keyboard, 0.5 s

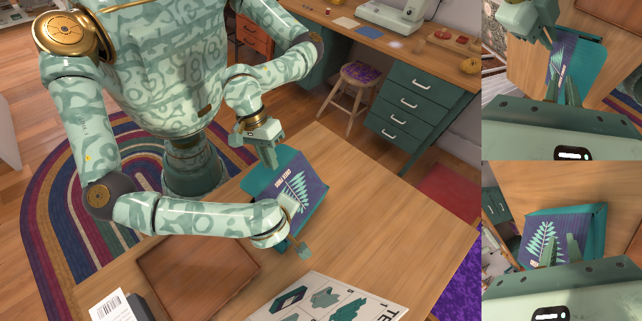R 119 614 292, 37 81 45, -51 58 -63, 20. L 73 515 388, 35 89 -29, -69 46 56, 13. Base. Camera 746, 0 79 61, 100 0 0

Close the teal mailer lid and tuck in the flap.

R> x1 L> f33 w4 e1 z74
